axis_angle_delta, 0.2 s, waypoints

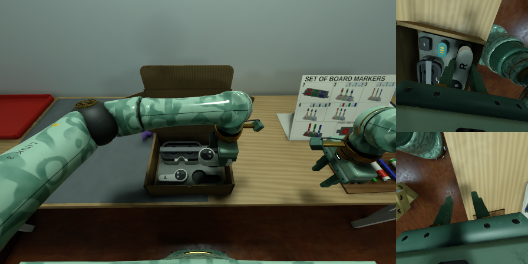R 329 -359 190, 0 0 -100, 100 0 0, 40. L 394 -76 181, 0 0 -100, -100 0 0, 30. Base. Head 0 50. Camera 131 1 624, 64 0 -77, 0 -100 0

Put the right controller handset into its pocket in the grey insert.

right position: 0.0 -0.1 0.0; rotation: 0.98 -0.18 0.00 0.1
left position: 0.0 -0.1 0.0; rotation: 1.00 -0.03 -0.01 0.2; gripper: 0.0
base: -0.3 1.0 0.6
